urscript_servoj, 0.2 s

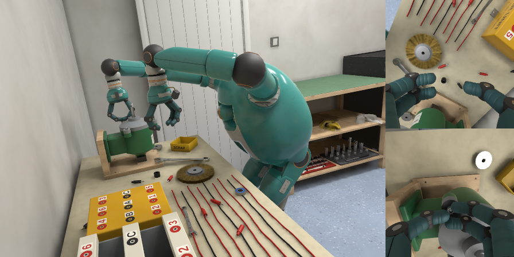R joints 128 40 -77 58 107 -98 -131, 607 -59 987, -6 8 -99, -100 1 6, 0, tips 0 -9 129, 12 10 131, -12 0 127. L joints 129 84 -79 102 -69 100 79, 488 276 1019, 1 0 -100, 86 51 1, 38, tips 0 28 129, 12 -27 130, -12 -27 130. Torso joints 376. Base. Camera 631 1170 1282, -25 -92 -29, -95 29 -12
servoj([2.2357, 0.7038, -1.3498, 1.0115, 1.8712, -1.7169, -2.2945]) # right
rq_move(255) # right
set_thumb([0.000, -0.009, 0.129]) # right
set_index([0.012, 0.010, 0.131]) # right
set_middle([-0.012, 0.000, 0.127]) # right
servoj([2.2600, 1.4719, -1.3842, 1.7863, -1.2002, 1.7371, 1.3740]) # left
rq_move(178) # left
set_thumb([0.000, 0.028, 0.129]) # left
set_index([0.012, -0.027, 0.130]) # left
set_middle([-0.012, -0.027, 0.130]) # left
set_torso([0.376])
set_base([0.000, 0.000, 0.0000])

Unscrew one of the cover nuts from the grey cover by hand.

servoj([2.2113, 0.7151, -1.3155, 1.0528, 1.8469, -1.7144, -2.7410]) # right
set_thumb([0.000, 0.003, 0.122]) # right
set_index([0.012, -0.005, 0.122]) # right
set_middle([-0.012, -0.003, 0.125]) # right
servoj([2.2537, 1.4722, -1.3869, 1.7879, -1.2018, 1.7313, 1.3726]) # left
set_torso([0.378])
